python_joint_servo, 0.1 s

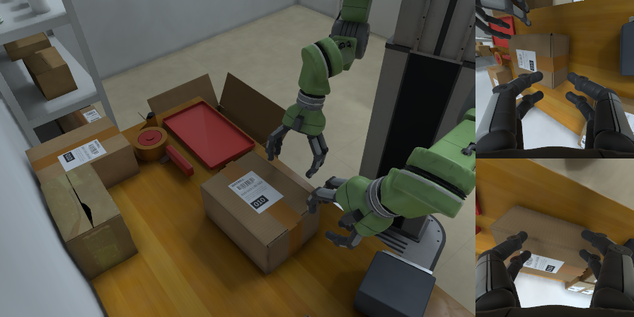R joints -12 -51 68 97 34 -121 -45, 397 -160 893, 30 -6 -95, -10 99 -9, 84, tips 18 -50 147, 18 50 146, -18 51 147, -18 -50 146. L joints -5 13 57 40 93 -142 -30, 554 11 968, -13 -56 -82, 19 80 -57, 37, tips 19 27 147, 18 -26 146, -18 -27 147, -18 27 147. Torso joints 711. Base. Camera 975 173 1536, -54 -48 -69, -61 79 -7
right.servo_j([-0.216, -0.888, 1.181, 1.699, 0.596, -2.109, -0.780])
right.gripper.move(0.084)
right.move_thumb(0.018, -0.050, 0.147)
right.move_index(0.018, 0.050, 0.146)
right.move_middle(-0.018, 0.051, 0.147)
right.move_ring(-0.018, -0.050, 0.146)
left.servo_j([-0.092, 0.218, 0.999, 0.691, 1.618, -2.481, -0.517])
left.gripper.move(0.037)
left.move_thumb(0.019, 0.027, 0.147)
left.move_index(0.018, -0.026, 0.146)
left.move_middle(-0.018, -0.027, 0.147)
left.move_ring(-0.018, 0.027, 0.147)
torso.move(0.711)
base.move(0.000, 0.000, 0.000)

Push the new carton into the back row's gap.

right.servo_j([-0.259, -0.949, 1.112, 1.821, 0.534, -2.049, -0.582])
right.move_thumb(0.018, -0.051, 0.147)
right.move_middle(-0.018, 0.051, 0.146)
right.move_ring(-0.018, -0.050, 0.147)
left.servo_j([-0.092, 0.209, 1.053, 0.636, 1.604, -2.465, -0.535])
left.move_index(0.018, -0.027, 0.147)
torso.move(0.706)
